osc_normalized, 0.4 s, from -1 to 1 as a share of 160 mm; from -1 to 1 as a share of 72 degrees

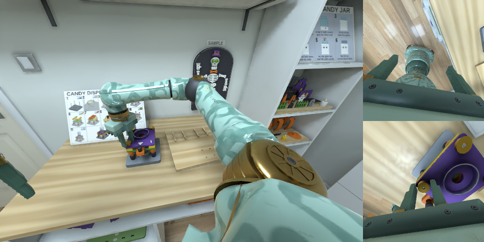R 546 -304 126, 0 0 -100, 7 -100 0, 31. L 412 18 285, 0 0 -100, 0 -100 0, 110. Base. Head -60 32. Camera 144 -77 480, 43 -73 -53, -86 -51 0

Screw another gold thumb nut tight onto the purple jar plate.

[-0.004, 0.003, 0.001, 0.001, 0.001, 0.657, 0.44, 0.000, 0.000, 0.000, 0.000, 0.000, 0.000, -1.00, 0.000, 0.000, 0.000, 0.000, 0.000]
